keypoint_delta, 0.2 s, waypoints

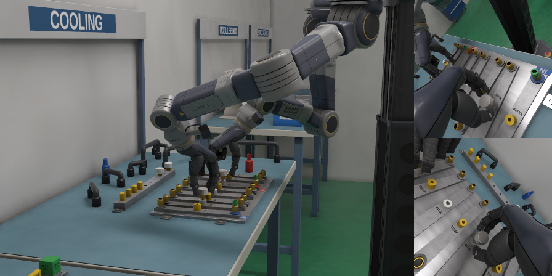R 50 385 1588, 1 100 0, -100 1 -9, 31, tips 14 24 124, 24 70 125, 6 70 125, -10 41 63, -21 40 57. L -10 380 1388, 0 100 0, -68 -1 -73, 32, tips 15 -23 125, 24 -70 125, 6 -70 125, -10 -41 63, -22 -39 57. Base. Camera 440, 0 18 98, 100 0 0

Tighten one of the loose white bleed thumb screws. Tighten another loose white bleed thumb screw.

R499498498499501518497500486t500500500i500500500m500501500r500500502l500500501 L500500499511499487490499512t500500500i500499500m500500500r500500501l501500502 B500500500
